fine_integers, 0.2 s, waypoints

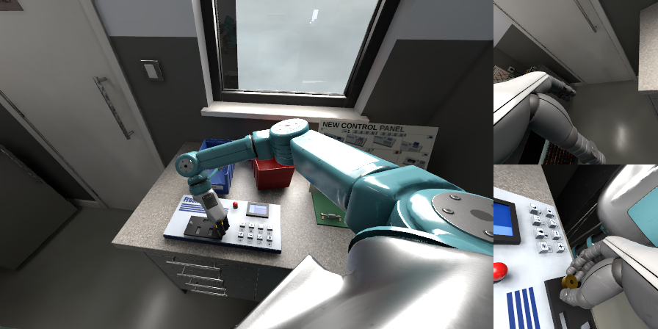R 384 -147 58, 0 1 -100, -100 7 0, 23, tips 15 28 125, 24 65 126, 6 66 125. L 419 320 352, 0 0 -100, -100 0 0, 96, tips 15 12 123, 21 -106 124, 4 -106 125. Base. Head -37 41. Camera 104 -51 566, 60 -45 -66, -60 -80 0
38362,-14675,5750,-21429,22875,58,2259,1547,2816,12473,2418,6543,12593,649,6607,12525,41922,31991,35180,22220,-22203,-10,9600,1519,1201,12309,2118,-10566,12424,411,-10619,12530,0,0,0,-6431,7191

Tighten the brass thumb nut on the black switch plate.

38388,-14697,5784,-20357,23849,-31,298,1571,3867,12198,2330,5914,12409,647,6140,12330,41925,32017,35176,22218,-22203,-12,9600,1519,1201,12309,2118,-10566,12424,411,-10619,12530,-3,-1,0,-6349,7165
